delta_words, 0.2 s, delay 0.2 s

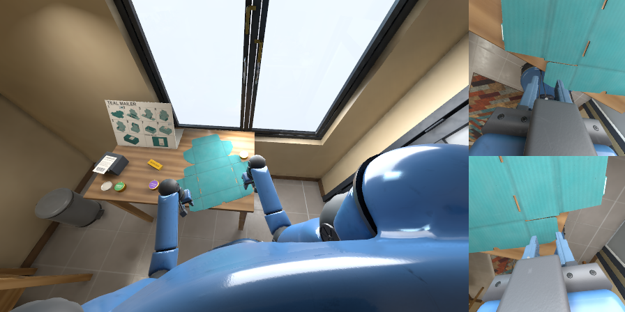R 85 813 366, -7 100 -4, 95 8 30, 36. L -242 812 259, 9 100 2, 95 -9 30, 36. Base. Camera 862, 0 82 57, 100 0 0

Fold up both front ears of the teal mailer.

R right 1 down 1 away 1 tipaway 0 L right 1 away 1 tipaway 0 B500499500
